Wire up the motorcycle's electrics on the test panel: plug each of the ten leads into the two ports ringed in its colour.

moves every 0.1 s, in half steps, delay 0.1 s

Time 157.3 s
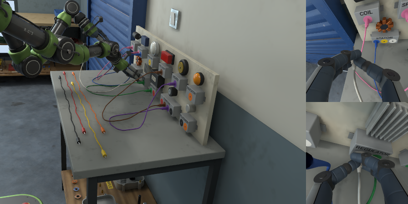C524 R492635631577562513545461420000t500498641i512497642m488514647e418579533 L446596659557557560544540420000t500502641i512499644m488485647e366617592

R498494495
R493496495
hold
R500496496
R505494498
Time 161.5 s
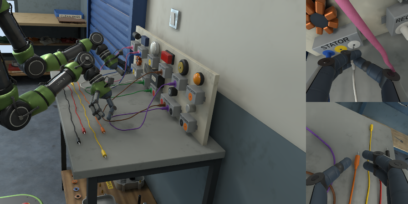C524 R467634512524557421425460448020t500481645i512518647m488518646e393621478 L478634650574557536514540409000t500502641i512499644m488485647e372616590

R499500497
hold
hold
L501500496499494502500
L506500496499488504500
L509500495497482507500
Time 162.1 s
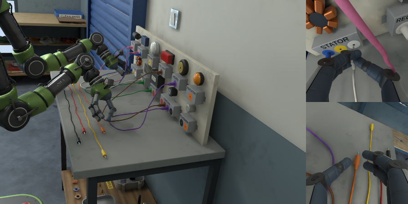C524 R467635511525557421425460448020t500481645i512518647m488518646e392622478 L479634650573558537515540409000t500502641i512499644m488484647e372616590

L509498495497482507500
L510498497498486506500
L511498500
L511498500
L508498501
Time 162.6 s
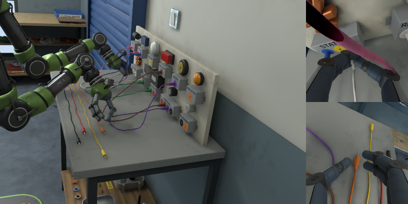C524 R467635511525557421425460447020t500481645i512518647m488518646e392622478 L481634650567561543522539411000t500502641i512499644m488484647e374615590

hold
hold
hold
L506498500
L510498502
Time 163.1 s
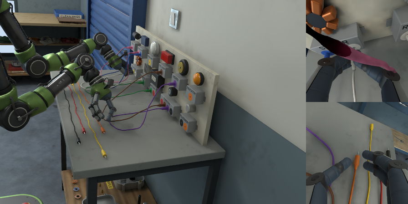C524 R467635511525557421425460447020t500481645i512518647m488518646e392622478 L481634650566561543522539411000t500502641i512499644m488485647e374615590

L513498505t500490495i500509495m500519492
L515498506t500486492i500512493m500522490
L517498507t500483490i500515492m500524489
L517500507t500480487i500517490m500527487
L519498507t500478484i500518488m500530485
